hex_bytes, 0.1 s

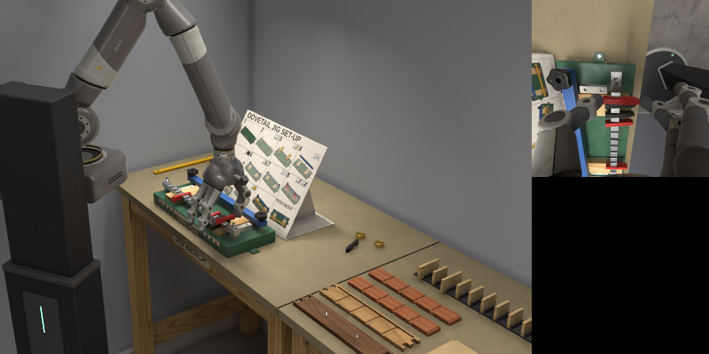R -112 944 1871, 0 100 -1, -81 -1 -58, 61, tips 0 -41 176, 30 97 175, 0 43 178, -30 97 175. Base. Camera 1053, 0 40 91, 100 0 0

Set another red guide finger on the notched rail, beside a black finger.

80180381E7F77FC7FDB2580080C8008008008008008008008007EE803800800800
